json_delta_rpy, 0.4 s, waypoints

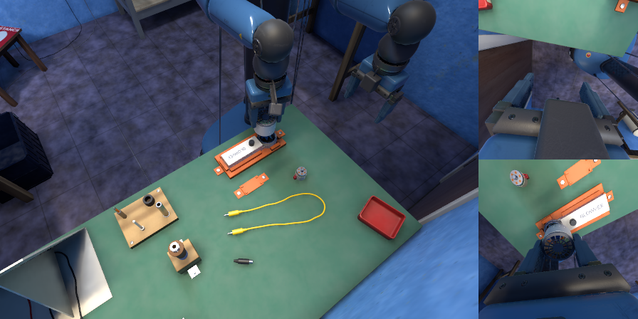R 407 97 121, 1 -1 -100, 49 -87 1, 57. L 313 340 132, 0 0 -100, -66 -75 0, 94. Base. Camera 847 152 658, -49 -15 -86, -24 97 -3

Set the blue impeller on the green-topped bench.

{"right": {"position": {"x": 97.0, "y": -112.8, "z": 5.6}, "rotation": {"roll": 0.5, "pitch": 0.1, "yaw": -18.9}, "grip": 0.50}, "left": {"position": {"x": 47.3, "y": -129.9, "z": -5.8}, "rotation": {"roll": 0.0, "pitch": 0.0, "yaw": -0.1}, "grip": 0.72}, "base": {"forward": 0.1, "left": 0.0, "turn_left": 0.0}}
